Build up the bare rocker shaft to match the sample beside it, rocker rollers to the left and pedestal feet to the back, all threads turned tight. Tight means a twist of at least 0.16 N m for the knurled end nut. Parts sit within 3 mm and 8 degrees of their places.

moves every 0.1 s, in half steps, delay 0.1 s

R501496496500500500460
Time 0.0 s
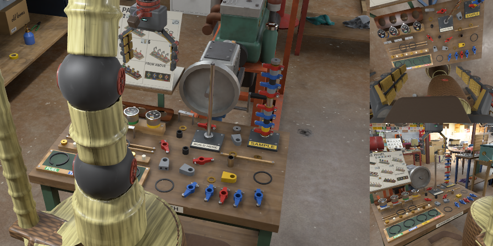C536 R480661538500600499593500462132e468551441

R511502500500500500460
R530508507501500499460
R554518518504498499500
R576526526511496497500
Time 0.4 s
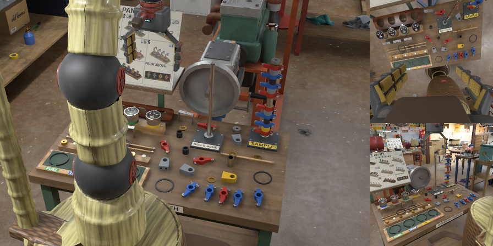C536 R485663540500600500593500463131e469552444

R596534532520494492500
R610538538530492488460
R617542539535490488460
R618544538538488488460
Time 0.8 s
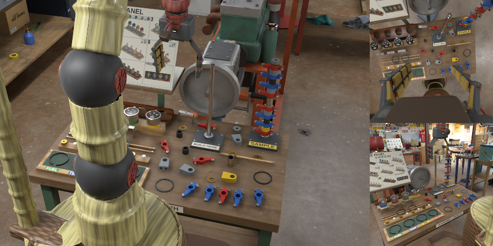C536 R506672548505598518595501468100e474554447

R616544538537488486460
R609544536533490488460
R594546531526492492462
R578548522516496493500
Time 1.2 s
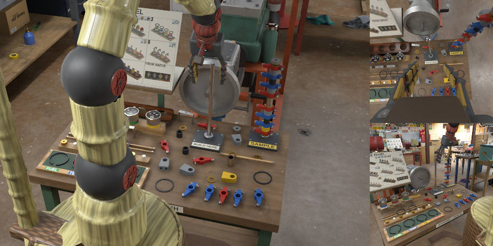C536 R528682556508592539597501476063e482558452

R556540515509498494500
R537530509
R521514504
R507506499
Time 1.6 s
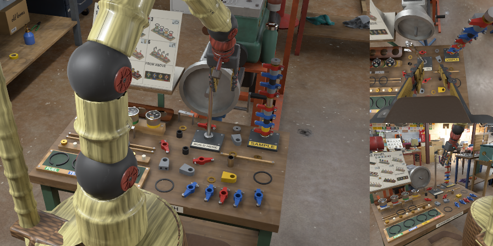C536 R537689558510590542597500477044e487562457

hold
R499496499
hold
hold
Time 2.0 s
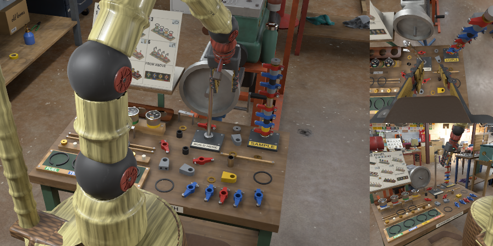C536 R537689558510590542597500477044e487562458

hold
R500494497
hold
hold
hold
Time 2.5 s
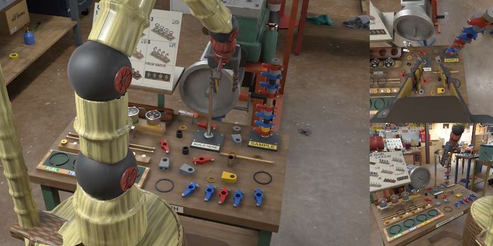C536 R537689558510590542597500477044e487562457

R497500497501500501495
R487512501
R470528507497500500500
R448552515493502501500
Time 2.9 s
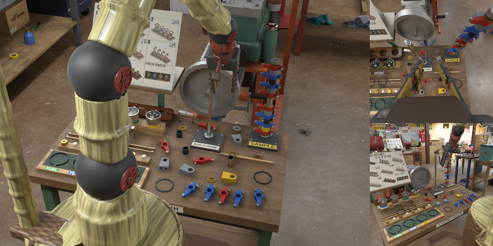C536 R535692559510590542597500476040e487563459

R430570523489504503500
R418584533479506507500
R412588544472508508500
R419594554467510510500
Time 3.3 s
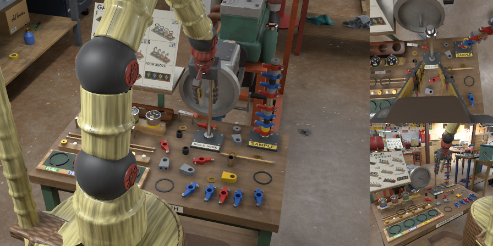C536 R519709566508596528596500472039e486570475

R430596563466510511500
R446594573469508511500
R461588577474506511500
R475576572483504508500
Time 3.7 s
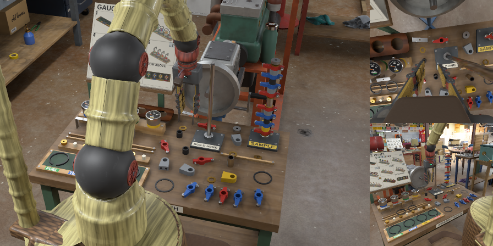C536 R507729581502600504594499467039e486589501

R482560562491502506500
R488542545
R494526531
R498510516503500500500
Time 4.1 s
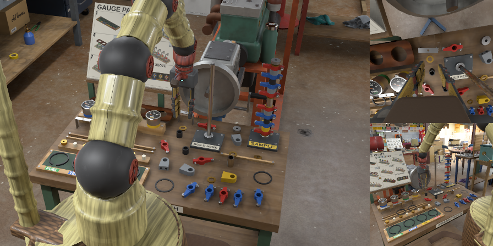C536 R504740592500600499594500466039e486603512

hold
hold
hold
hold
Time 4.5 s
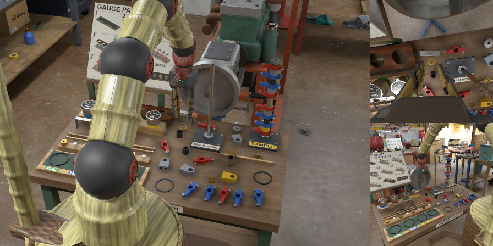C536 R504740593500600500594500466039e486604513

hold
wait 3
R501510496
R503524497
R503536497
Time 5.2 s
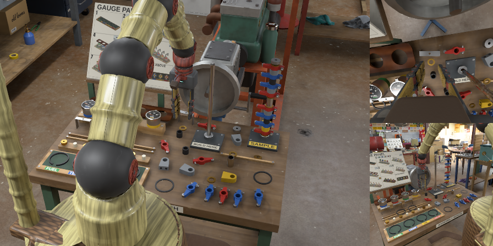C536 R504743593500600500594500466039e486606513

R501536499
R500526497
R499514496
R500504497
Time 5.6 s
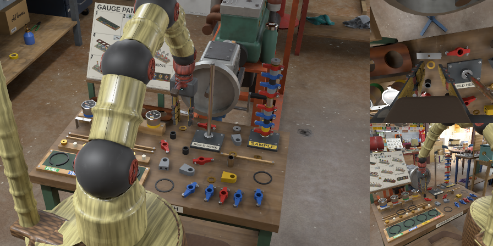C536 R504749593500600500594500466039e487609515

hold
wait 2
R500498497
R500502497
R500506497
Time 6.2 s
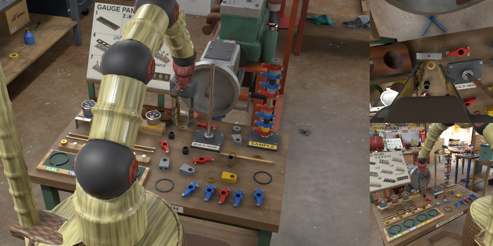C536 R504750593500600500594500466039e487610515

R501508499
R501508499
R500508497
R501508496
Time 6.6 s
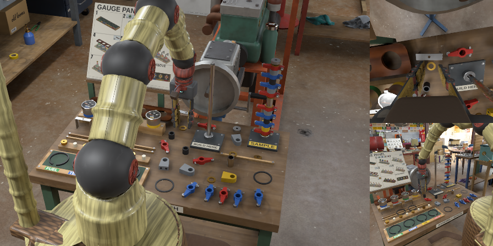C536 R504752593500600500594500466039e487612516

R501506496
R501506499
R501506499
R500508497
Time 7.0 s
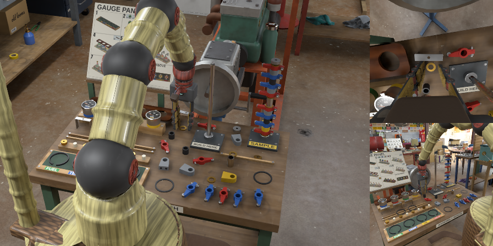C536 R504755593500600500594500466039e487613517

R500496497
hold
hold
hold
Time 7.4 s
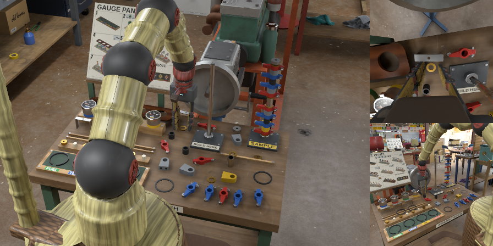C536 R504755593500600500594500466039e487613517

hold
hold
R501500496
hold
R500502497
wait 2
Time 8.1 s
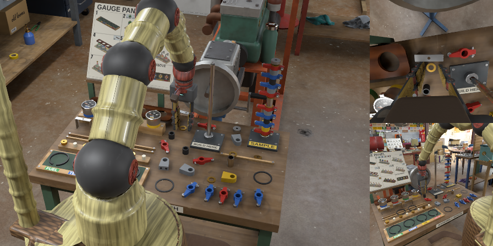C536 R504755593500600500594500466039e487613517

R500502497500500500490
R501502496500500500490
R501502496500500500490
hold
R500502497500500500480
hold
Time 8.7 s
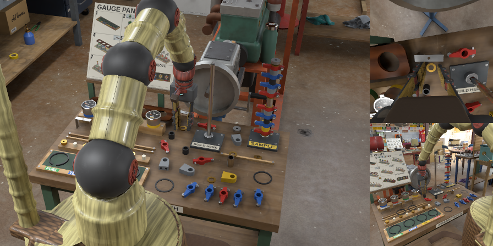C536 R504755593500600500594500466028e487614517

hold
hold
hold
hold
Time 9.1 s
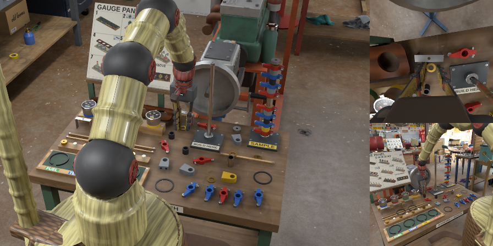C536 R504755593500600500594500466026e487614517

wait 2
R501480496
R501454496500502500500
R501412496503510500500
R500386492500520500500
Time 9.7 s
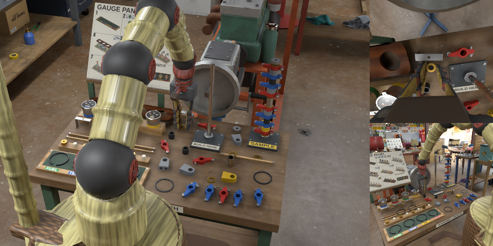C536 R504749593500600500594500465026e487607514

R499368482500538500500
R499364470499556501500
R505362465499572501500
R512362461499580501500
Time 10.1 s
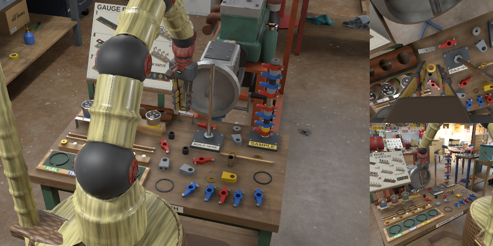C536 R503723589500600501578501438026e485589503

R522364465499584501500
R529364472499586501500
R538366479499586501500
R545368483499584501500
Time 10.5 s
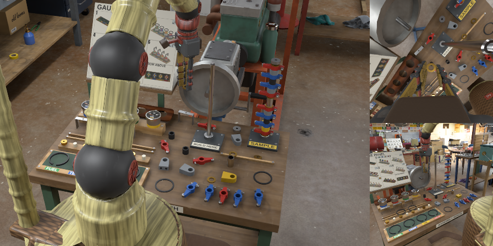C536 R508696583500600501530501405026e484576490

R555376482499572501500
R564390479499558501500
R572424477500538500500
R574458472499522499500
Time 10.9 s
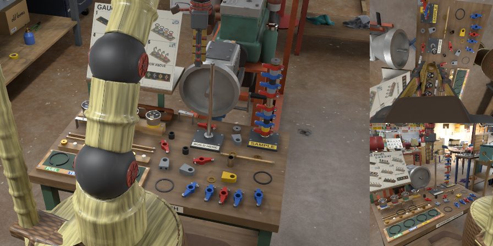C536 R519672579500600501483501401026e488570483

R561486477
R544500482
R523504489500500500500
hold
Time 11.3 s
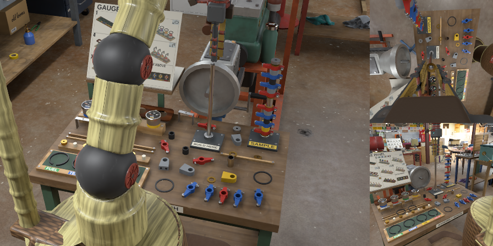C536 R531670576500600500477500403026e491570482

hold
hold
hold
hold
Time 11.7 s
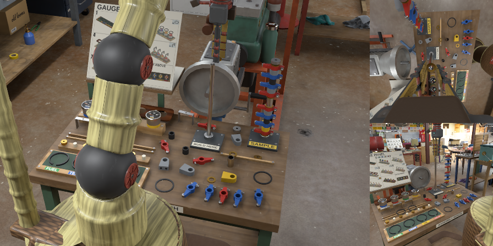C536 R531670575500600500477500403026e491570482

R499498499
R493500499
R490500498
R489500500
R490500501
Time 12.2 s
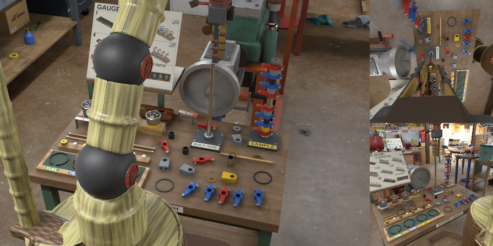C536 R529671576500600500477500403026e491570482

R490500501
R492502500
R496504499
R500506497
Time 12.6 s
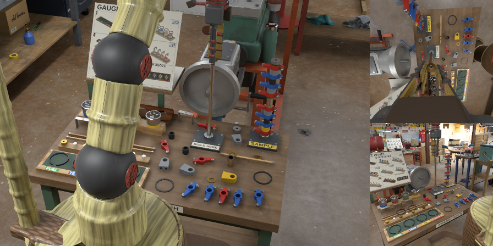C536 R527672577500600500477500403026e490570482

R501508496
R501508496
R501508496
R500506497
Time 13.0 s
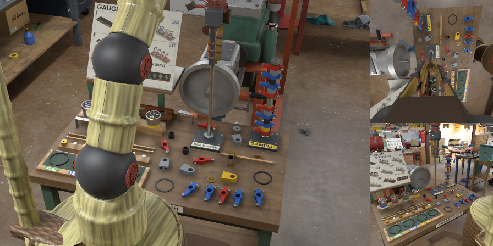C536 R527674577500600500477500403026e490571483

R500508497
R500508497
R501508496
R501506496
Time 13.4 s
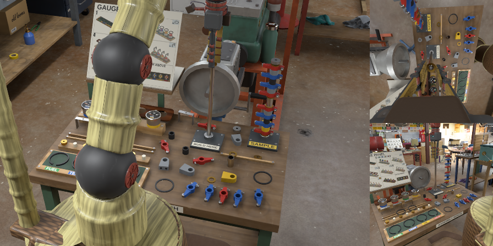C536 R527676577500600500477500403026e490571483

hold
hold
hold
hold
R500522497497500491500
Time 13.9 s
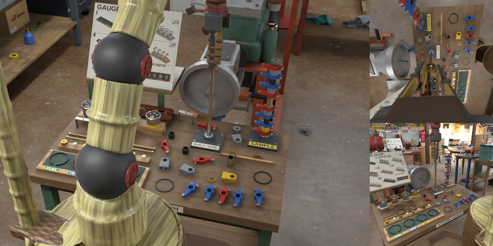C536 R527677577500600500477500403026e491571483

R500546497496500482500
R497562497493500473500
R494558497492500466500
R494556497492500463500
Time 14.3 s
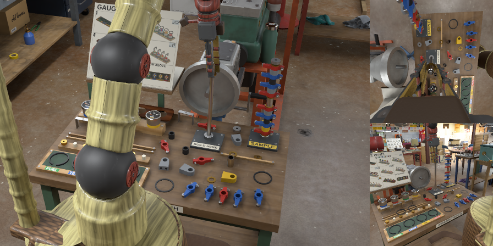C536 R527688577517598496477500403026e487575488

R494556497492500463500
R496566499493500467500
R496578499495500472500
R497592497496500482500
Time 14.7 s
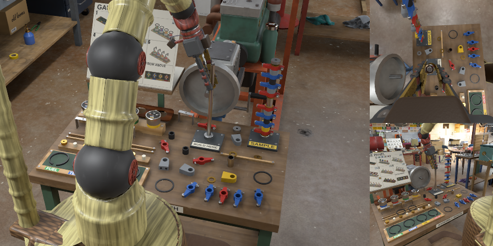C536 R526702577540591490477500403026e481582496

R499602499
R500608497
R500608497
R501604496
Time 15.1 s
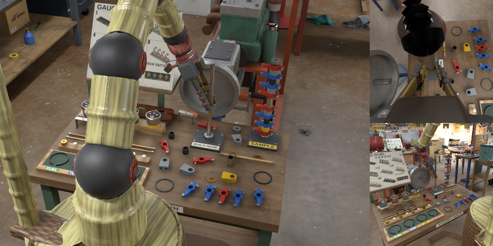C536 R525724577543590489476499403026e481594505

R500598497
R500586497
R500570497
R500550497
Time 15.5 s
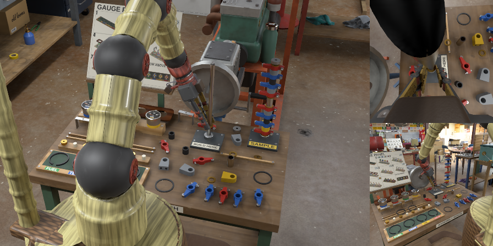C536 R525743577543590489477499403026e482605511

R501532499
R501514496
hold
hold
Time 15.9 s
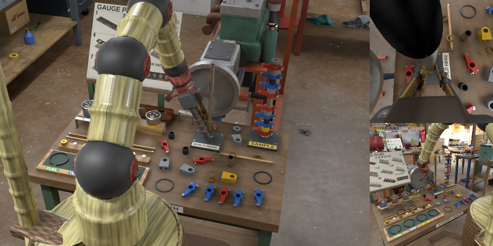C536 R525748577543590490477500403026e483608513

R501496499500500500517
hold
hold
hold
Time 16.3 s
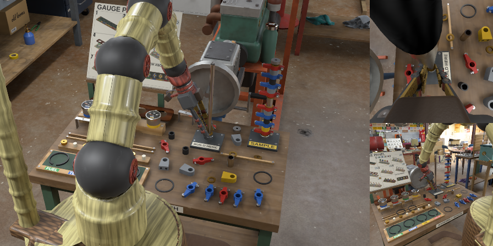C536 R525748577543590489477500403023e483608513

hold
hold
hold
hold
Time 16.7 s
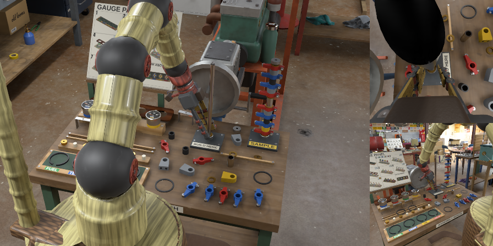C536 R526748577543590490477500403043e483608513

R497494497
R493480499
R484462501
R477444505
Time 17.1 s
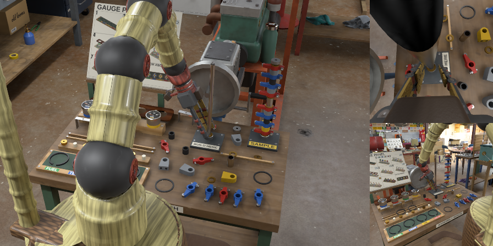C536 R524745577543590490477500403043e482606512

R474440511500500503500
R485454537504500513500
R501476564505498523500
R519498571505498528500
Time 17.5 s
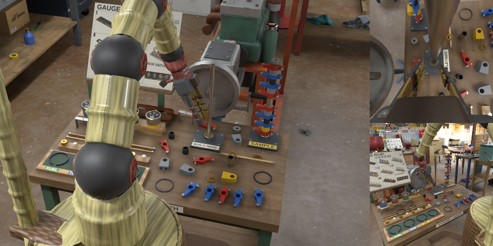C536 R520736585536593492477500403043e482602511

R528508565505496528500
R528514540505498520500
R521516519504498510500
R511510503
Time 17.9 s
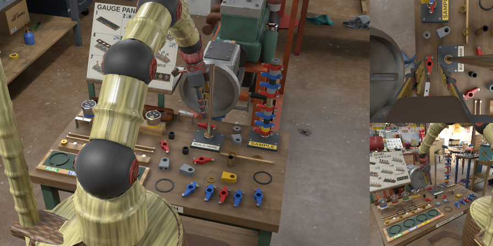C536 R525739595522597494479499402043e489609515

R504502499
hold
hold
hold
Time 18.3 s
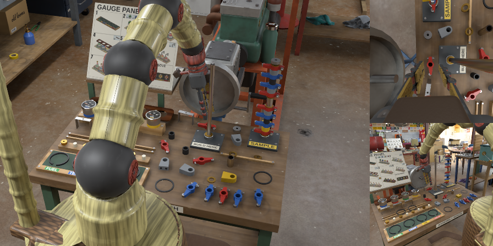C536 R526740595522597495479500402043e490609515

hold
R501508499500500500493
R503522500
R503536500
R504542499
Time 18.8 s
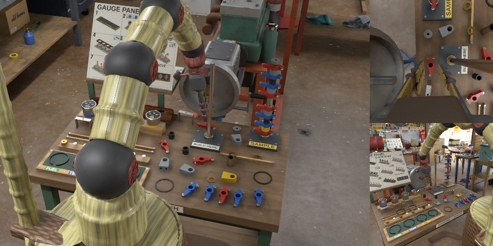C536 R526744595522597495479499402036e490613516

R504536499
R503528497
R501512499
R500506497
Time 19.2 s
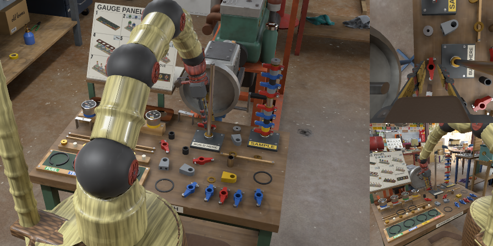C536 R527751595522597495479500402036e491617518

hold
hold
R500496497
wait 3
R500498497501500501479
hold
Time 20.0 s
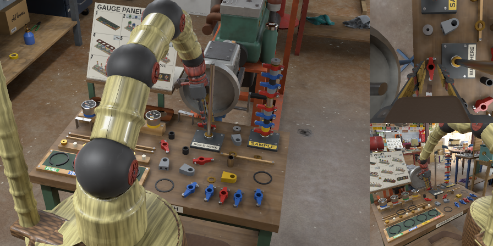C536 R526751595522597495479500402036e491617518

R501500496
hold
hold
hold
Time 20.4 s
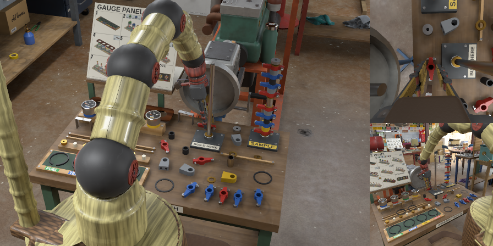C536 R526752595522597495479500402026e491618518

hold
hold
R501478499
R501456499
